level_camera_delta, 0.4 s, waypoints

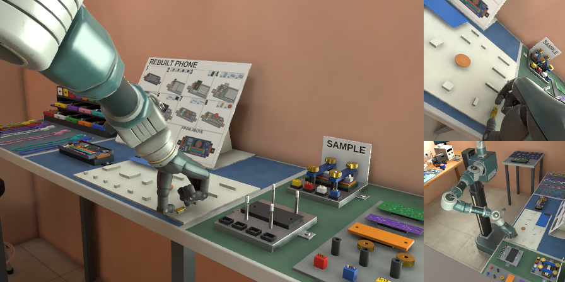R -57 323 724, 0 100 -1, 68 1 74, 15, tips 17 26 107, 17 68 108, 6 43 74, -10 40 66, -21 39 59. Base. Camera 332, 0 25 97, 100 -1 0

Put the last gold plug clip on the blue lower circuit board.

R499502500500500500495t500504500i500496500m500500500r500500500l500500500
